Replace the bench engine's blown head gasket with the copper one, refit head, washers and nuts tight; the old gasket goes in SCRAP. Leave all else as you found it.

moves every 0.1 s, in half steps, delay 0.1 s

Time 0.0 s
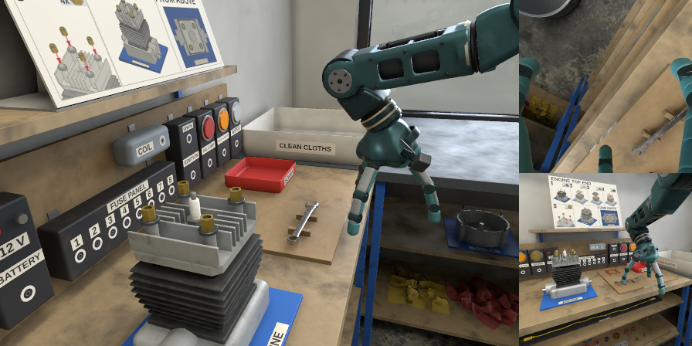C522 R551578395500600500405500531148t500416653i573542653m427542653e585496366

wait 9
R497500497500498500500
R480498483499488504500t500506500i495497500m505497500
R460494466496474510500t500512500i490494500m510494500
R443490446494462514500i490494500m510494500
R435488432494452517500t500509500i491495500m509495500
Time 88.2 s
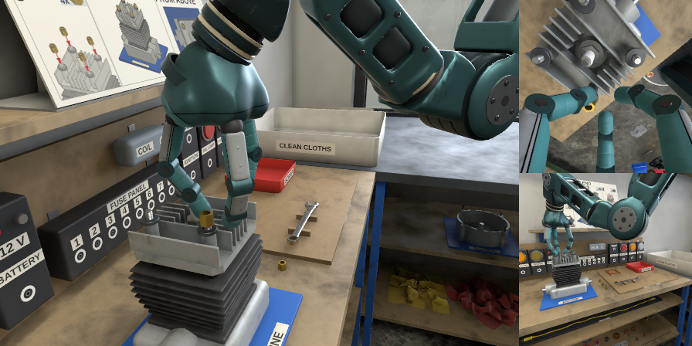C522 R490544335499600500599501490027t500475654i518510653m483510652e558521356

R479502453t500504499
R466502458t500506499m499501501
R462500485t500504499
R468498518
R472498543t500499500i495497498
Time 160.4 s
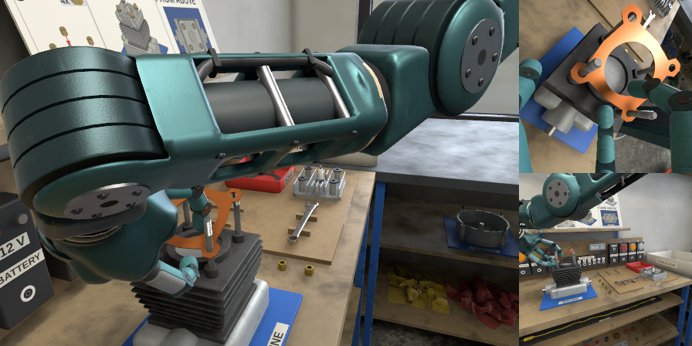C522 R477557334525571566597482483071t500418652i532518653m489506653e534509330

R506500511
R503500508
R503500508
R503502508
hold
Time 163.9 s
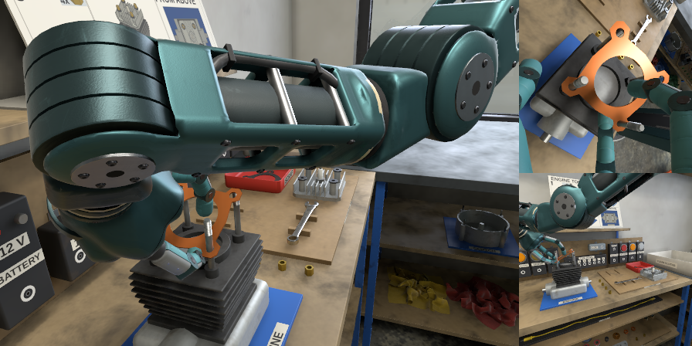C522 R478554336525570567597482482073t500418652i532518653m487508655e536513332

R501512496
R499512493m513493493
R493508487m512493493
R491502483
R490496482499498499500
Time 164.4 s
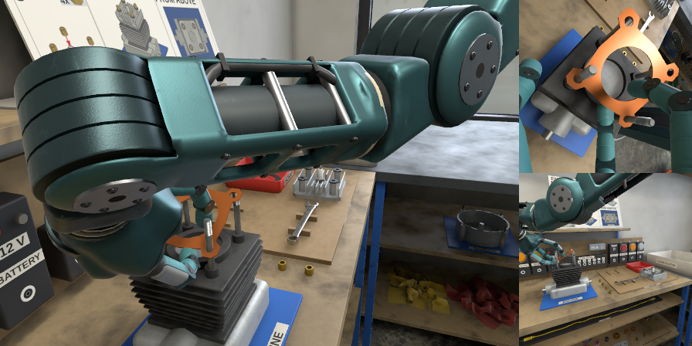C522 R477556334525570566597482483065t500418652i532518653m497502649e534508330

R491494486497496497500
R493496493497494494500
R490500499496492493500
hold
hold
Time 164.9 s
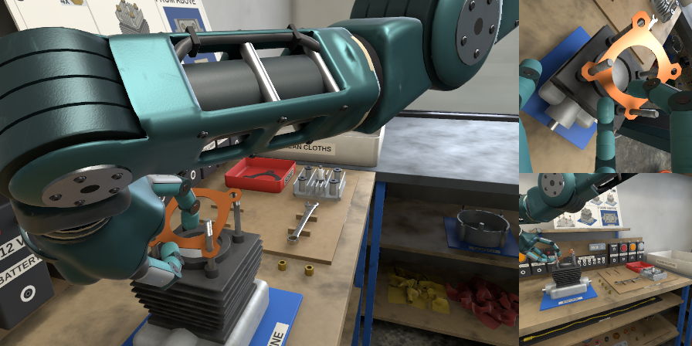C522 R474555332525571566597477488065t500418652i532518653m503498646e531502328

hold
hold
Rt500510501m497502502
Rt500524504m490506505
Rt500531504m488507506
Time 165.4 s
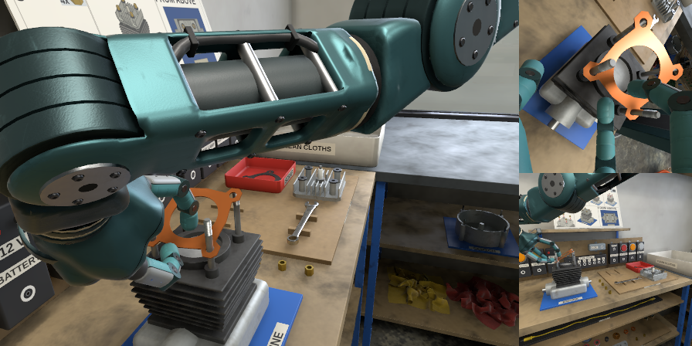C522 R474556332525571566597477488054t500433655i532518653m498501648e531502328

Rt500531501m490506505
R500500500t500527500
Rt500524499
Rt500520499
Rt500520497
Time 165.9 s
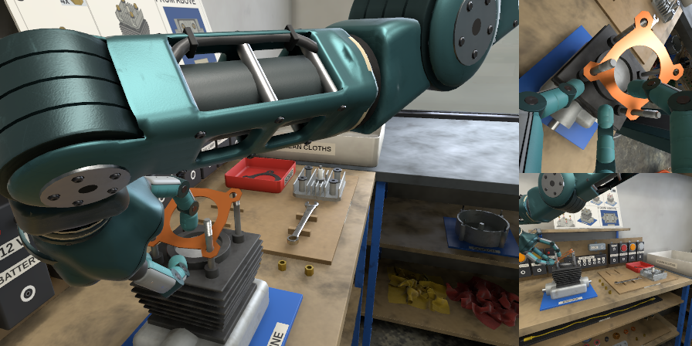C522 R474556332525571566597477488033t500473655i532518653m490506652e531502328

Rt500516497
hold
hold
hold
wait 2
R499500501501500499500
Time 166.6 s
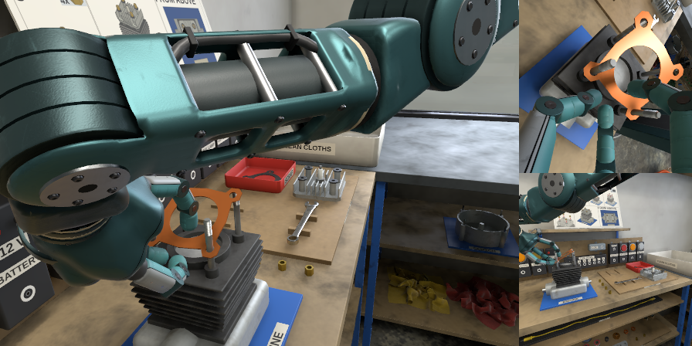C522 R474556332525571566597477488025t500486653i532518653m490506652e531502328

hold
hold
hold
R503502503
R503506506
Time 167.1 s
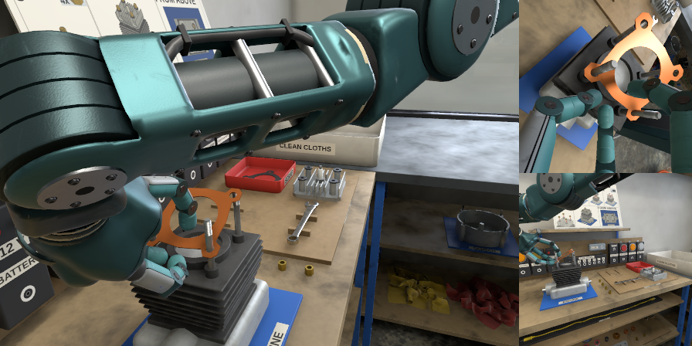C522 R474556332525570566596477488025t500486653i532518653m490506652e531501328

R503506508
R503506511
R504504513
R506500511
R506498511
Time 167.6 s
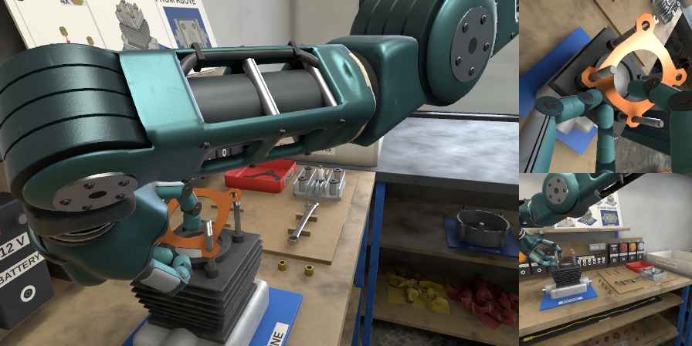C522 R475557335525571566596477488025t500486653i532518653m490506652e533508331

hold
R503500506m499501501
hold
Rm497501502
Rm497502503
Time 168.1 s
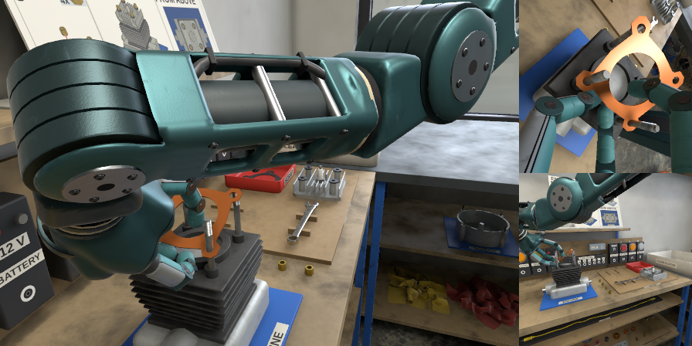C522 R476557335525571566597477488025t500486653i532518653m490506652e534509331

Rm496502503
R503498506m496503503
R504496507m495503503
R504496507m496503502
R504494507m496502500
Rt500502499m497502499
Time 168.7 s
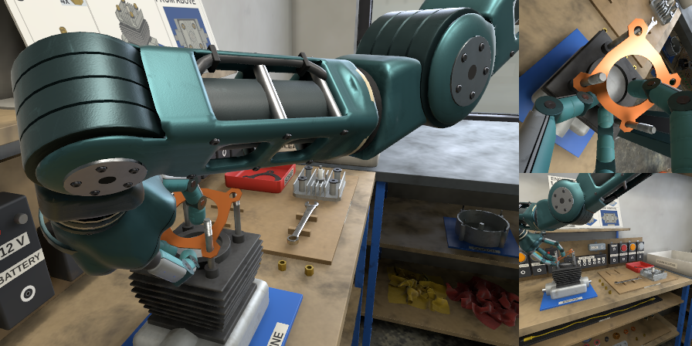C522 R476556336525571566597477488027t500485653i532518653m489507654e534511332

Rt500503498m499501498
Rt500505497m501499498
Rt500506496m502499499
Rt500508496m502499500
R500490506
R501486507t500508498m501499501
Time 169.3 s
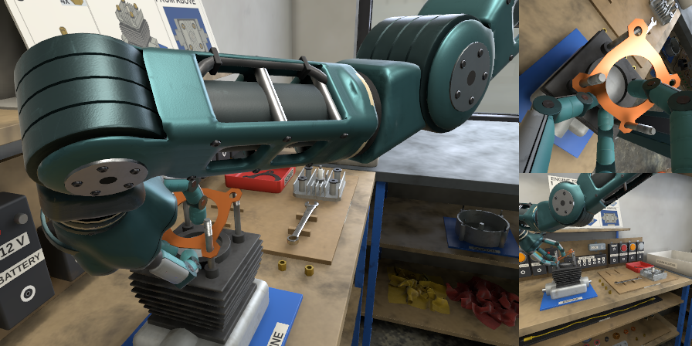C522 R476556336525571566596476488026t500486652i532518653m489507652e534511332

R504484507
R506484508t500508499
R504484510
Rt500509497
Rt500510494
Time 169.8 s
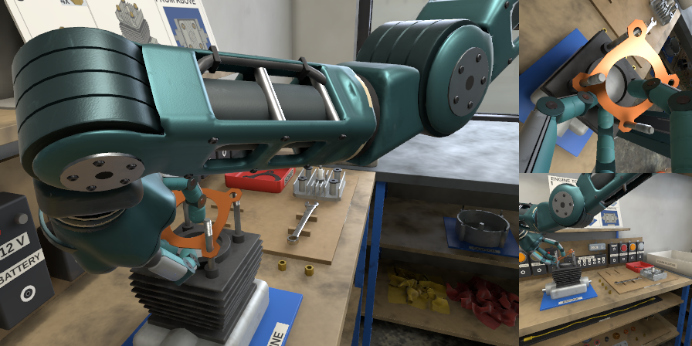C522 R476556336525571566596476489026t500485654i532518653m489506653e535512332

Rt500510492
Rt500510491
R506482511t500510491
R504478510
Rt500511495
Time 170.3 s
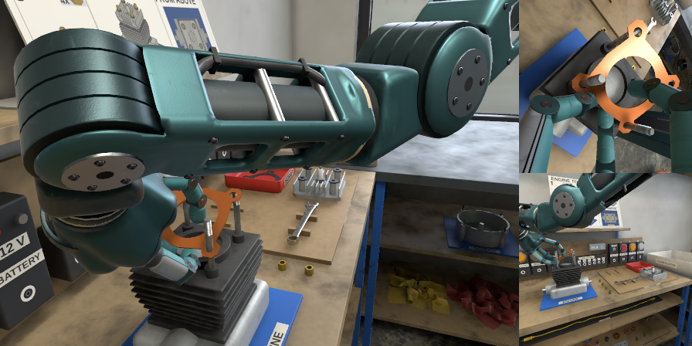C522 R476556336526571566596475489027t500484651i532518653m489506653e535513333

Rt500513497
R503478511t500514498
Rt500513499
Rt500515497
R506480511t500514495
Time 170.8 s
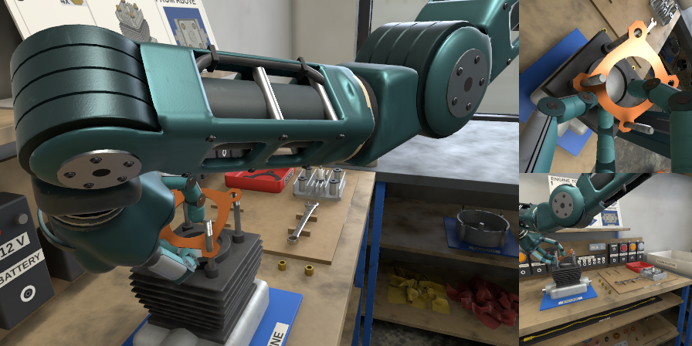C522 R476555336526571566596475489026t500486655i532518653m489506653e535512333

R506480511t500514492
R506478511t500509491m501499499
R506478511t500503493
Rt500502493m502499498
Rt500505492
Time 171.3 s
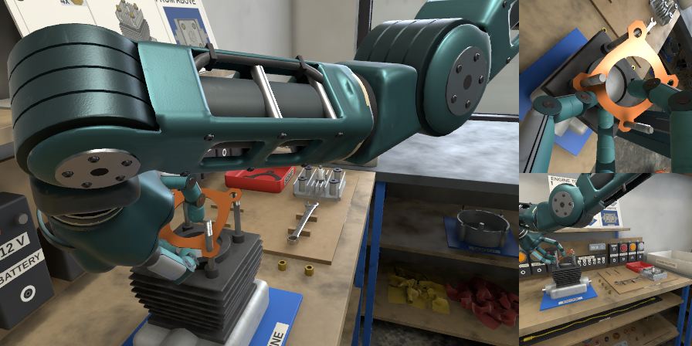C522 R477555336526571566596475489028t500481652i532518653m490506652e535512332

Rt500510493
Rt500515495
R497476506t500517496m501499500
R499474504m501499501
hold
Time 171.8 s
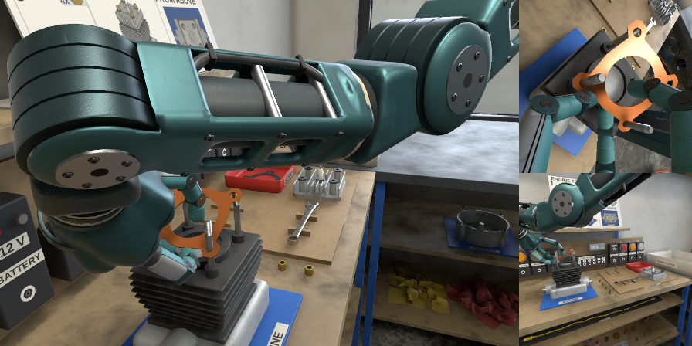C522 R476555336526571566596475489027t500484653i532518653m489506653e534511332

hold
Rm501499499
Rm501499498
Rm501499497
R503476506m502499497
R501474504
R501474504m503498498
hold
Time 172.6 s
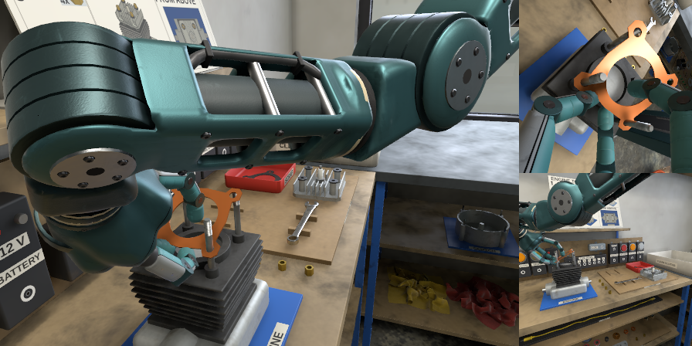C522 R476555335526571566596475489027t500485653i532518653m489506651e534511332

R501474504501500504500
hold
hold
R503480506
R504484504503502506500
R506488503
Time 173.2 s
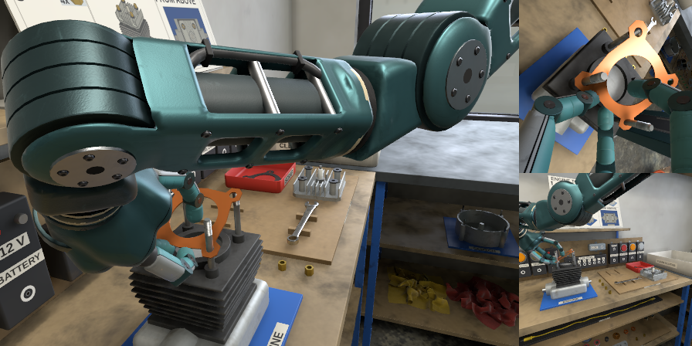C522 R476555335526571566596476489026t500485653i532518653m489506651e534511332

R506492503
R507496501503502503500
R508498503t500512495m499500503
R508496503503502503500t500512495
R507496504504502501500t500512495m498501502
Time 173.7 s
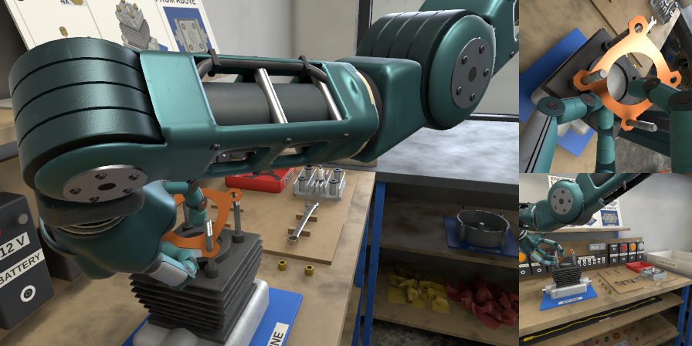C522 R476557335525570567597477487021t500491651i532518653m490505652e535511331

R507494504
Rm496502501
Rm495503502
Rm493504503
Rt500494500i510506500m492505502
Rt500491498i518510502m491505502
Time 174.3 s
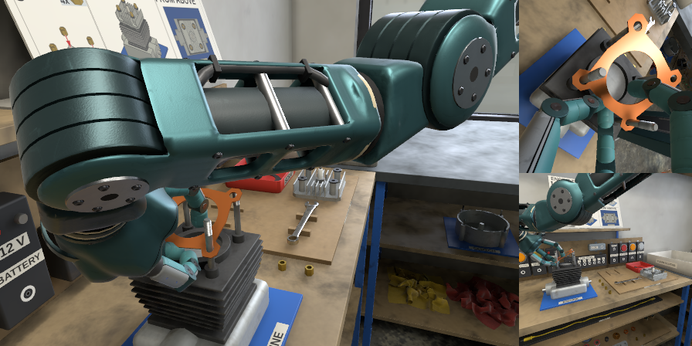C522 R477557335526569567596477487022t500492651i533519653m490506652e534511331

Rt500491498i518510501m490506502
Rt500490497i518510499
Rt500491497i516509498m499501500
Rt500495499i518510497m505497499
Rt500503501i518510497m507496498
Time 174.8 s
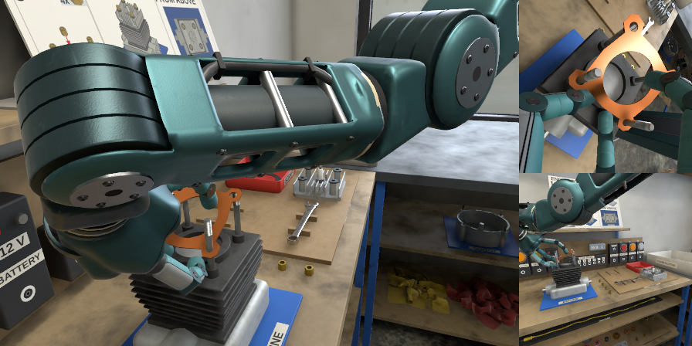C522 R477556336526569567596477487055t500477647i556533653m483510653e535511331

Rt500507503i513508497m506496499
Ri502501500m507496498
Ri497498501m510494497
Rm513493495
Ri496498501m514492493
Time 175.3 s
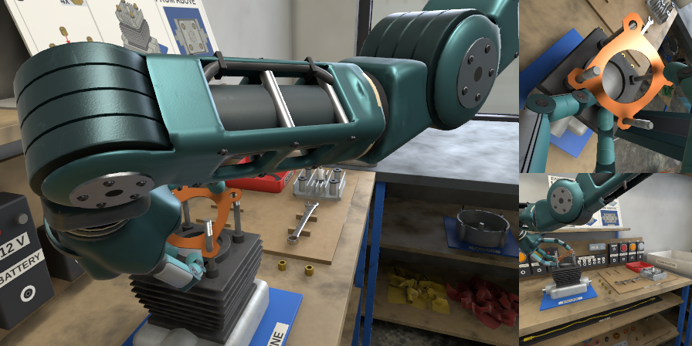C522 R478556335526569567596477487055t500482651i564537652m487507653e535511331

Rm515491491
Rm505497496
R500494503497500503500m499500498
R500494503494500503500m494504501
R501494504490500504500m490506502
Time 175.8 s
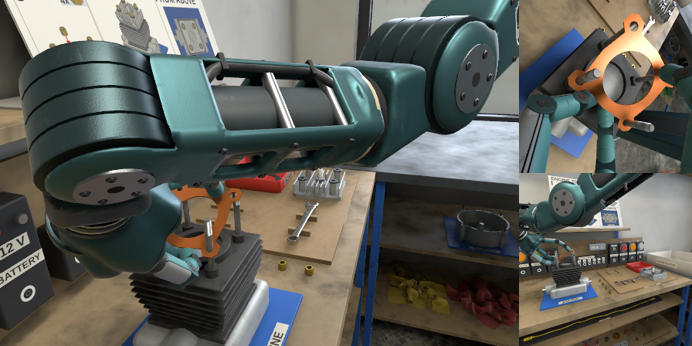C522 R477556336525571566597478487048t500483651i562536652m493504649e535513332

R503494503489500506500m488507504
R501494504487500504500m494504503
R503494506487500504500m501499501
R501496507489502506500m506497499
R503498508489502506500i498499501
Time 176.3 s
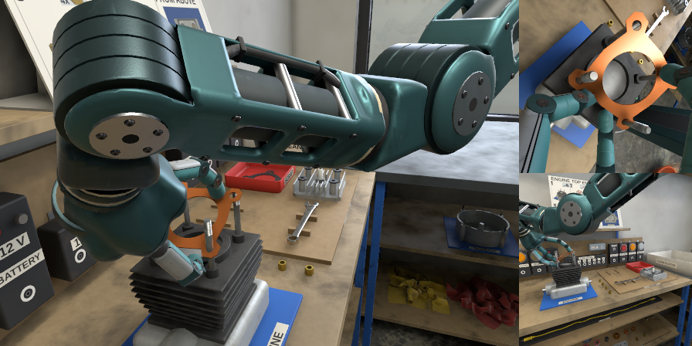C522 R477556335522579558598481490056t500481652i563537652m486508652e537518335

R504498510490500504500i496498501
R506500511492500503500i494496502
Ri492495503
R504504513494502503500i490494503
hold
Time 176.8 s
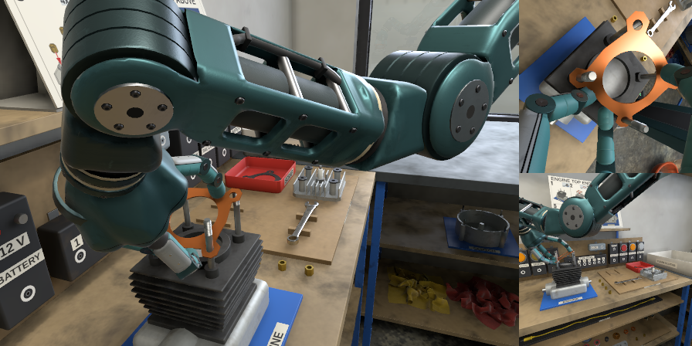C522 R477555335521581555598481491055t500480652i563536652m489507652e537519336

R504504513
R504504510
R503504508500502503500
R501506504506502500500
R499504499511502500500
R496504490514502500500i499499500
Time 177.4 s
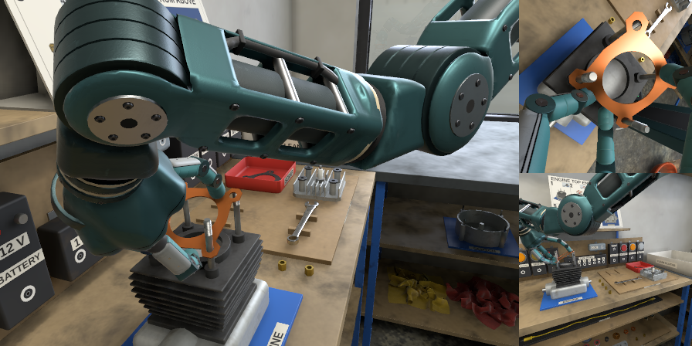C522 R477556335523577560597480488050t500481652i559534653m489507652e536515334

R496502482513502499500i503502499
R501500476508502500500
R513500476506500500500t500502500
R524502479504500499500
R532502482506500497500m501500501
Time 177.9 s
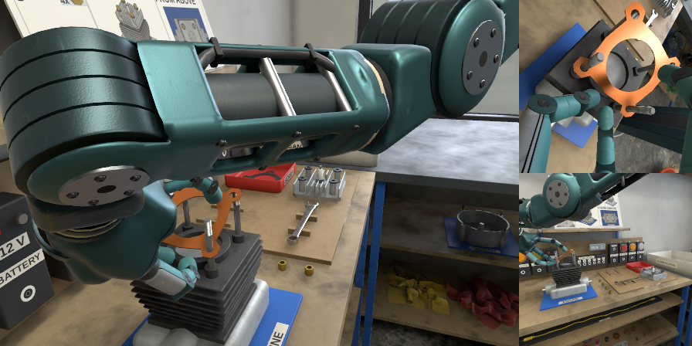C522 R478556331525571566597479486050t500485650i561535653m489507652e535508328

R534502486506500497500
R532504490507500499500
R528506494508500497500
R520504500511500494500
R513504504514500494500
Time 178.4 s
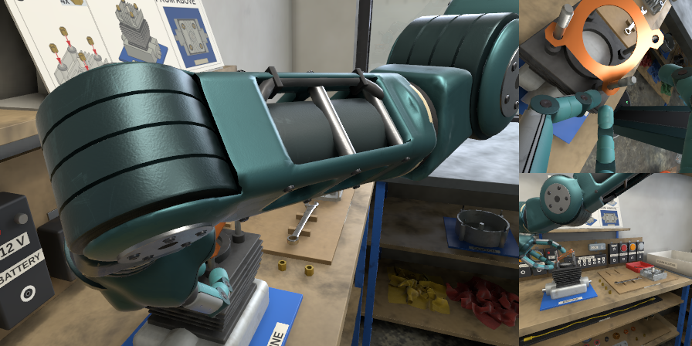C522 R486557327527566570596478484049t500485650i562536653m489506653e539511325

R506502506513500496500
R503498506510500496500
R503496506
R501494507
R501494507
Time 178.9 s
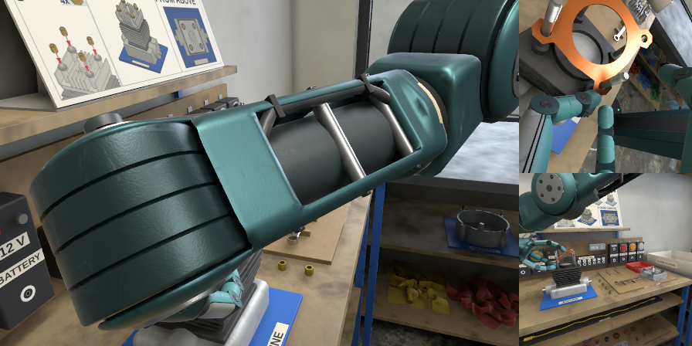C522 R488556328529559576595476483049t500485650i562536653m489506653e539509324

R501492507
hold
hold
hold
R500498508
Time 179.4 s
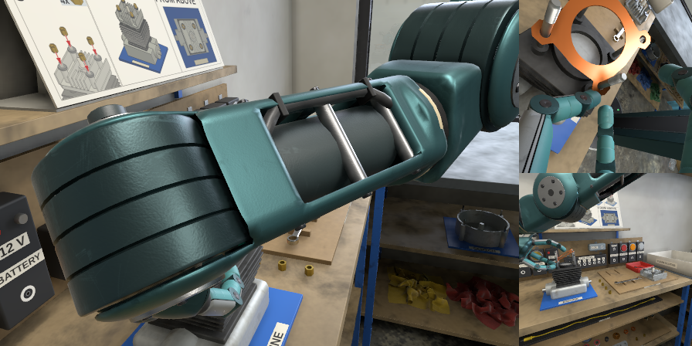C522 R488556328529559576595476483049t500485651i562536653m489506653e539509324

R499502507
R496504504
R496506504
R497504508
R500502511
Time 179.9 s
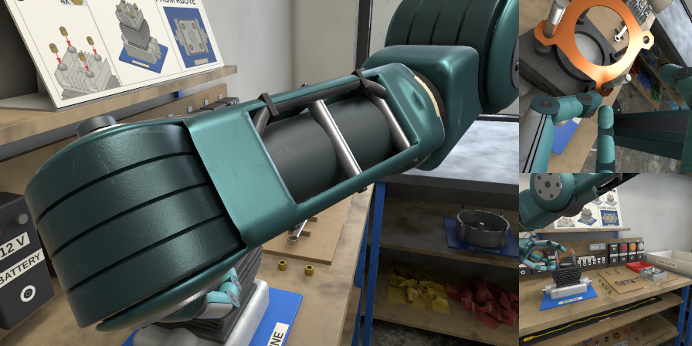C522 R487557329529559576595476483048t500487649i562536653m489506653e537506323

R501500513
R503498514
R504494516
R504492516
R501492516
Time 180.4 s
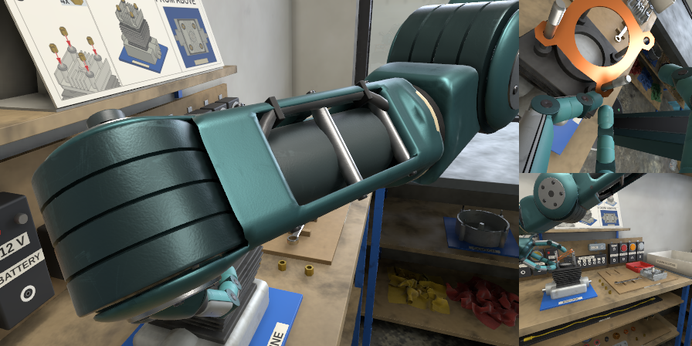C522 R487556329528559575596476483048t500487649i562536653m489506653e539510325

R501492516
hold
hold
R501494510501502501500
R499492504499502501500
R497490497497502503500
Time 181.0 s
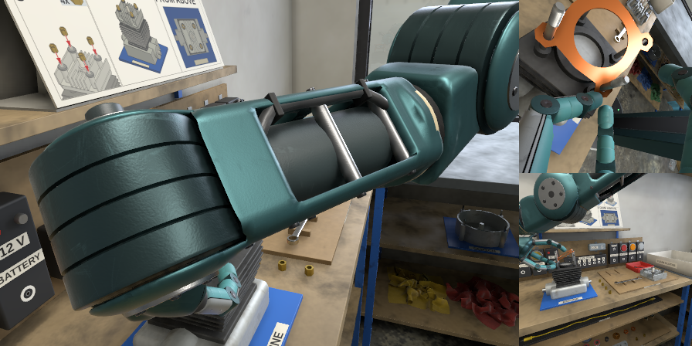C522 R487556329528559575596476483048t500486650i562536653m489506653e538509324

R494486492494502506500
R491470494490506510500
R489450500484510516500
R493444504483512517500
R496448504486510517500
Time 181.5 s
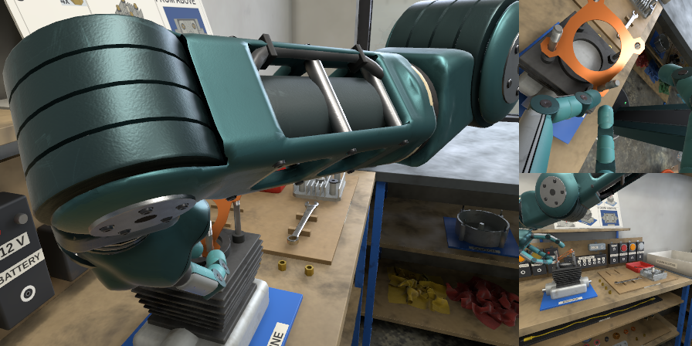C522 R485548327526569567596483480049t500485651i562536653m489506653e538511326

R496458504489508514500
R497470503493506510500
R497484503496504504500
hold
hold
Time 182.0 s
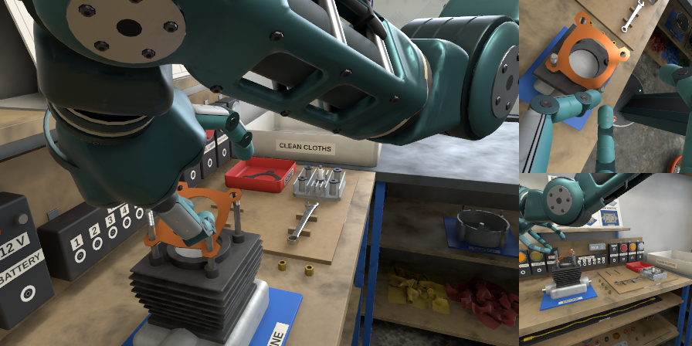C522 R484540328523577560596491475049t500485651i562536653m489506653e538512328

hold
Rt500501502i485492501m492504499
Ri482490502
Ri486492503m492504499
Ri489494502m490506500
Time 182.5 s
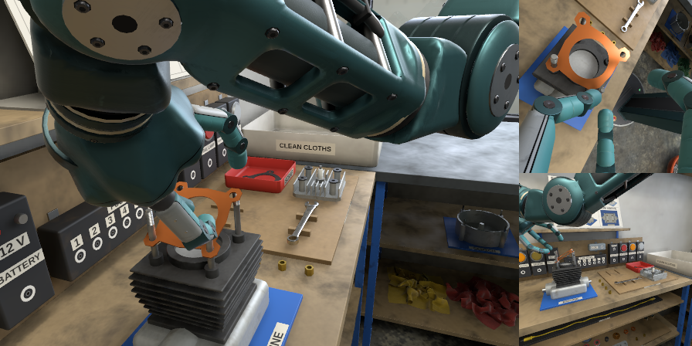C522 R484540328523577560596490475043t500486653i547527655m482510651e538512327

Ri489494502m489506501
Ri488493501m489507501
Ri488493501m491505501
Ri487493500
Ri487493499
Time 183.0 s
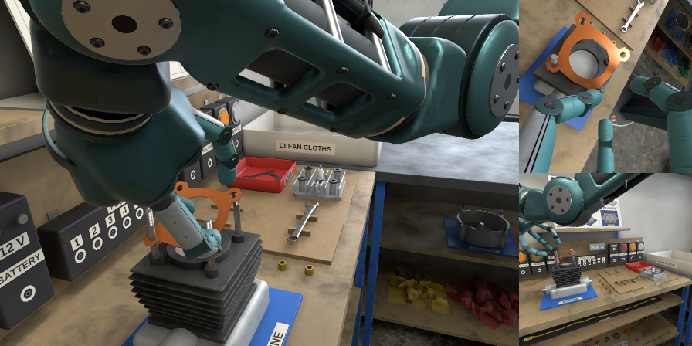C522 R484540328523577560596490475040t500486653i530517656m469518653e538512327

Ri487492498
Ri487492498
Ri487493497
R500500503499500501500i490494498
R494498514487502504500
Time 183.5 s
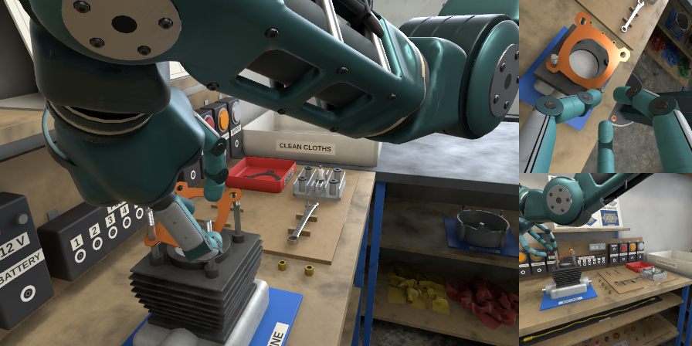C522 R484540328522578559597491475026t500486653i512507653m469518653e538512328

R489496528473504510500
R485494544460504517500
R482494555452504520500
R480492559448504519500
R479494558446506520500
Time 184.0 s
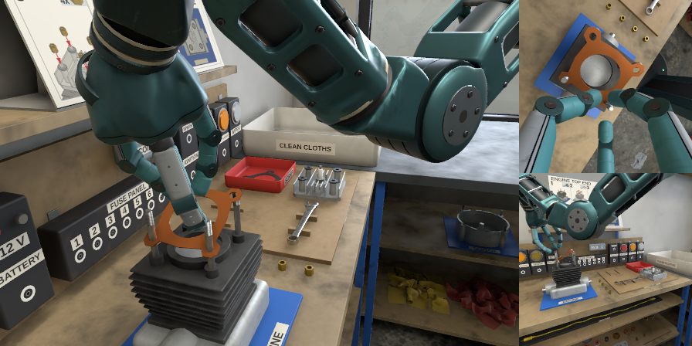C522 R479539339511596527597496475025t500486653i510506653m469518653e537523343

R486496554446512517500
R494498548446518514500
R503500542442528507500
R513502538441538500500
R518504535439542499500
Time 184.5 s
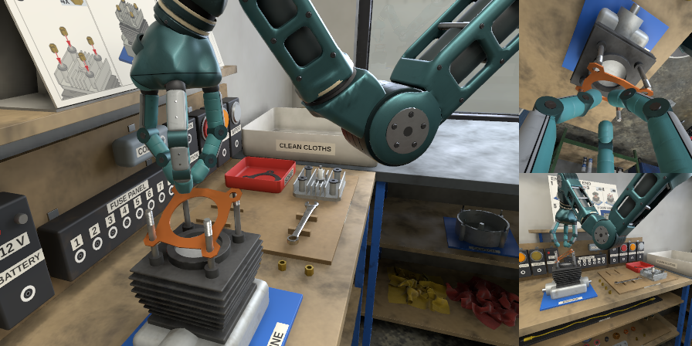C522 R478539349499596474589489457025t500486653i510506653m469518653e538531364

R521506532439542504500
R523506531439540507500
R523508528442538510500
R516516518462526507500
R507526507483512503500
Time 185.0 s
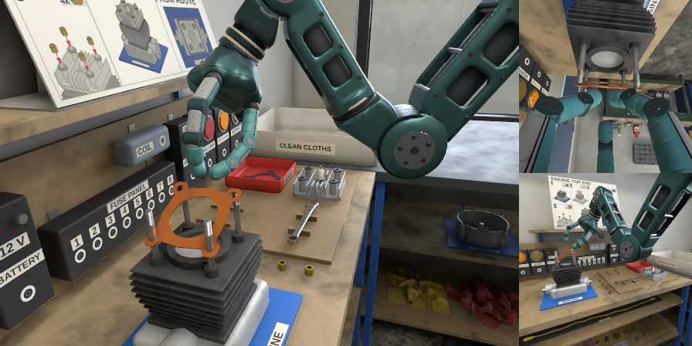C522 R483541356476571434573468439025t500486653i510506653m469518653e554543378

R500532500
R499534499
R499526496500500500500
R497516492
R496506487
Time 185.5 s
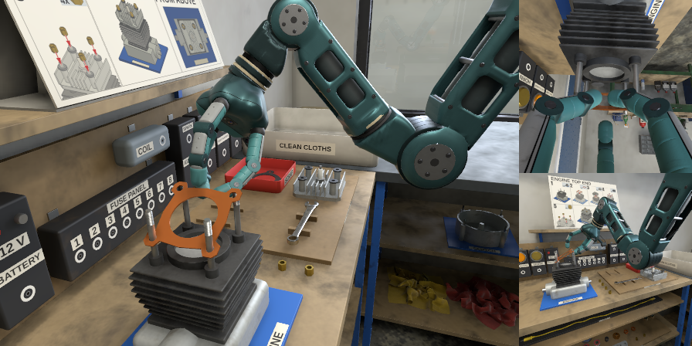C522 R483548355475570433572467439025t500486653i510506653m469518653e559546377

R494500486
R496498487
R496500490
hold
hold
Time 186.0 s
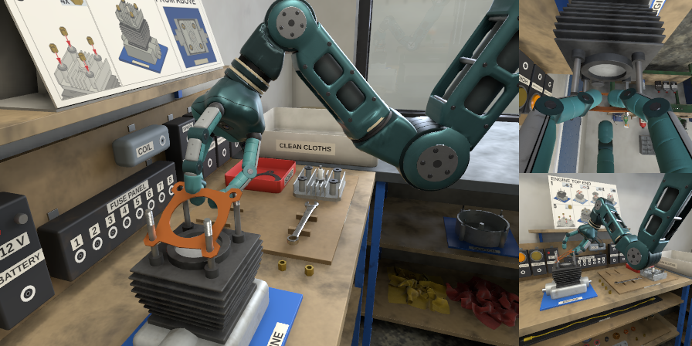C522 R482548352475570433572467439025t500486653i510506653m469518653e558545376

hold
R500494500
R500490497
R500488497
R499490499
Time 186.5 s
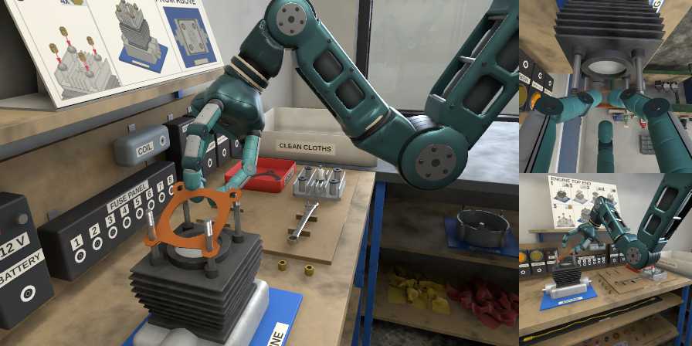C522 R482546352475570433572467439026t500486653i511506653m469518653e557545376

R499490499i500500499
Rt500501499i499499498
Rt500502498i498499497
Rt500503497i497498496
Rt500504497i496497496
R500490500t500505497i494497497
R500486500
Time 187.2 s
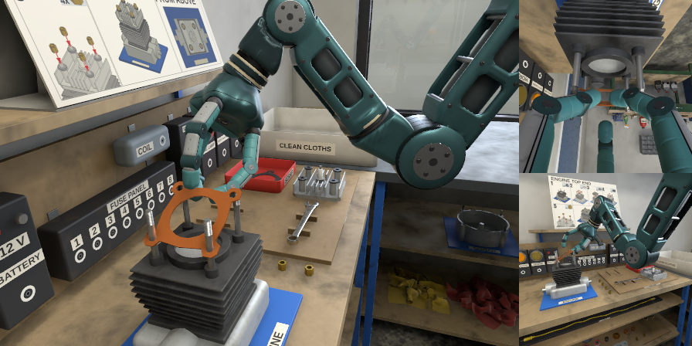C522 R482546352476570433572466439027t500485652i512507652m469518653e557545376

R500484500
R500484497
R500484497t500501501i498499501
Rt500503501i496498500
Rt500504501i495497500
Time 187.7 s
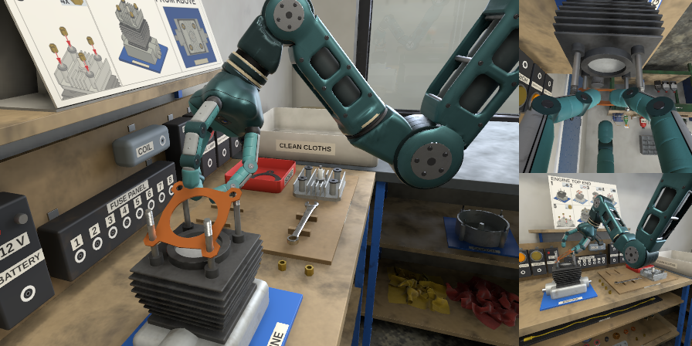C522 R482546352476570433571466439028t500484653i513507653m469518653e556544376

Rt500507499i492496498
Rt500508497i491495496
R499490496t500510494i490494494
R499492496
R499494496
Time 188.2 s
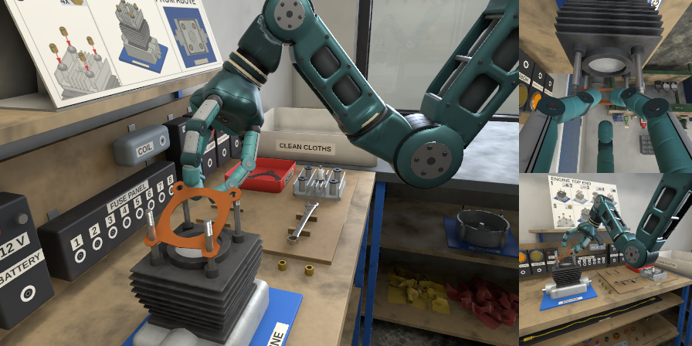C522 R482546352476570433571466439026t500486653i511506654m469518653e556545376

R500496497
R501498499
R501500499
R503502497t500498500i501501499
R503504497t500496501i503502500
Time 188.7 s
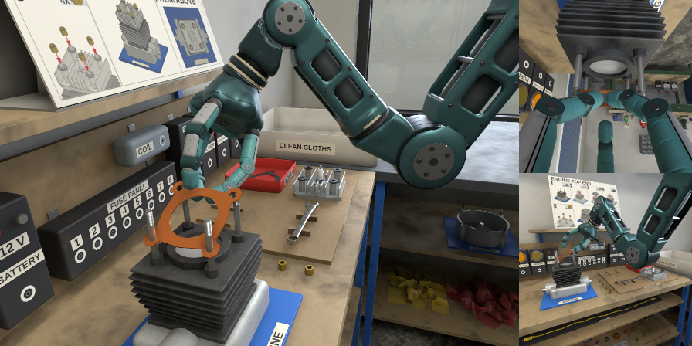C522 R482547352475570433572467439022t500488652i509505652m469518653e557545376

R501504499t500494502i505503500
R503506500t500495502i504503500
Rt500498501i502501500
Rt500502500i499499501
Rt500504499
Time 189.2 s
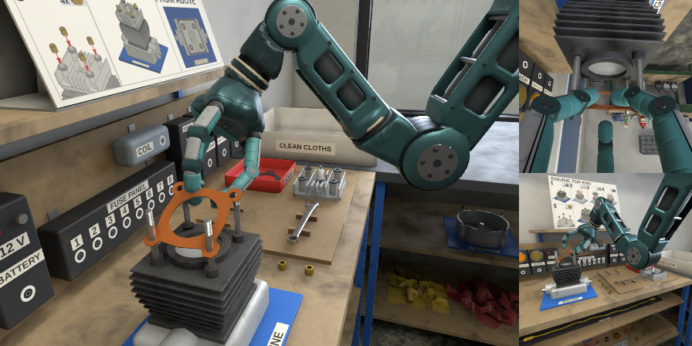C522 R482547352475570433572467439030t500482654i513508652m469518653e558545376

Ri497498500
Rt500502499
hold
R500496500
R499488499
R499482499
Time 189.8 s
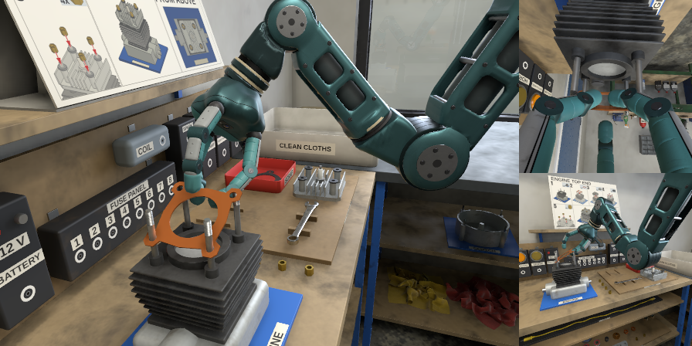C522 R482547352475570433572467439025t500486653i511506653m469518653e557545376

R499482496
R499482496i498499499
Rt500503498i497498498
R500488497t500505497i495497497
R499494499t500507496i493496495
